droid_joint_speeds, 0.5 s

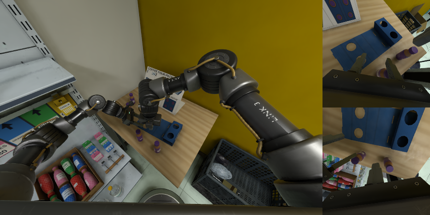R joints 99 -11 -114 88 -63 5 15, 475 68 188, 7 4 -100, -10 -99 -5, 0. L joints 50 36 -52 87 -67 0 -135, 554 146 141, 10 -69 -71, -98 -18 5, 57. Torso joints 885. Base. Head 1 47. Camera 130 2 731, 68 1 -73, 2 -100 0

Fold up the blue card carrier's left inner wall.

[-0.03, 0.30, -0.15, 0.33, 0.34, -0.40, -0.67, 1.00, 0.12, -0.19, -0.10, -0.25, -0.04, -0.44, 0.50, 0.18, 0.000, 0.000, 0.000, 0.000, 0.00, 0.00]
